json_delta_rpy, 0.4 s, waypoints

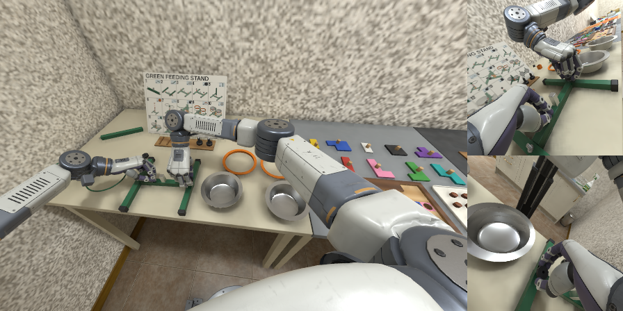R 520 8 895, 0 -2 -100, -93 38 -1, 23, tips 16 24 124, 24 61 125, 6 62 126, -10 40 66, -21 40 59. L 581 146 888, -16 -38 -91, -39 88 -29, 0, tips 15 -44 123, 24 -50 125, 6 -50 123, -10 -43 56, -22 -42 51. Base. Head -20 46. Camera 123 -28 1404, 65 -23 -72, -34 -94 0

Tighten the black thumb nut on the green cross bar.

{"right": {"position": {"x": 2.1, "y": 0.8, "z": -1.6}, "rotation": {"roll": -0.2, "pitch": -0.8, "yaw": -18.9}, "grip": 0.06, "thumb": {"thumb_x": -0.2, "thumb_y": 8.8, "thumb_z": -1.5}, "index": {"index_x": -0.9, "index_y": -4.0, "index_z": -0.6}, "middle": {"middle_x": 0.1, "middle_y": -5.2, "middle_z": -1.7}, "ring": {"ring_x": 0.0, "ring_y": 0.0, "ring_z": -1.5}, "little": {"little_x": -0.4, "little_y": 0.0, "little_z": -0.7}}, "left": {"position": {"x": -0.8, "y": 1.3, "z": -10.0}, "rotation": {"roll": 0.4, "pitch": 0.7, "yaw": 0.0}, "thumb": {"thumb_x": 0.6, "thumb_y": -8.8, "thumb_z": -3.4}, "index": {"index_x": -2.6, "index_y": 5.9, "index_z": -2.7}, "middle": {"middle_x": -0.5, "middle_y": 4.3, "middle_z": -1.0}, "ring": {"ring_x": -0.1, "ring_y": -0.2, "ring_z": -0.3}, "little": {"little_x": 0.3, "little_y": 0.0, "little_z": 0.0}}, "base": {"forward": 0.0, "left": 0.1, "turn_left": 0.0}}
